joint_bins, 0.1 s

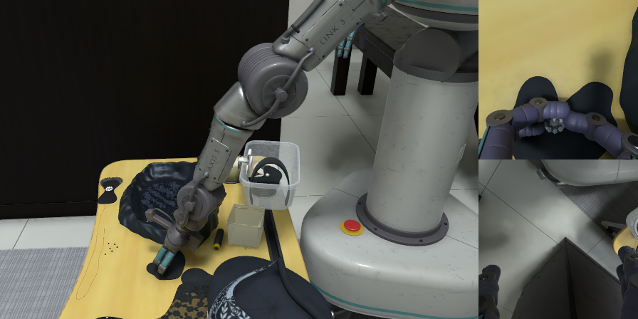R joints 132 -4 5 132 -81 -1 -3, 240 -160 541, 0 0 -100, 0 100 0, 83, tips 0 -50 96, 8 49 97, -8 49 97. L joints 39 36 41 30 -39 5 95, 270 427 271, 35 26 -90, 35 -93 -13, 4, tips 0 9 83, 8 2 83, -8 -13 84. Torso joints 6. Camera -200 780 838, 55 -66 -52, -76 -65 1

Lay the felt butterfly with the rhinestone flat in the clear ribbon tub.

128 128 128 128 128 128 128 255 128 128 128 128 128 128 128 128 128 139 129 109 141 143 135 125 0 128 128 128 128 128 128 128 128 128 128
